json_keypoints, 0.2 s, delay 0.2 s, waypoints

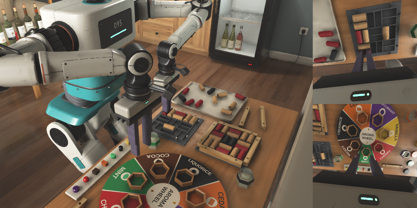R 399 -300 167, 0 0 -100, -17 -99 0, 40. L 305 77 38, 0 0 -100, -8 -100 0, 12. Base. Camera 688 -774 668, -38 75 -55, 89 45 -1
{"right": {"points": [398.8, -299.7, 287.1, 404.0, -270.8, 167.0, 393.9, -329.5, 167.2]}, "left": {"points": [304.8, 76.6, 158.4, 304.0, 60.7, 38.4, 306.7, 92.8, 38.4]}, "base": [0.0, 0.0, 0.000]}

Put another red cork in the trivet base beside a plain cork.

{"right": {"points": [400.5, -299.1, 287.7, 405.5, -270.2, 167.6, 395.4, -328.9, 167.8]}, "left": {"points": [305.0, 76.7, 178.4, 302.5, 40.8, 58.3, 308.3, 112.8, 58.4]}, "base": [0.0, -0.1, 0.000]}
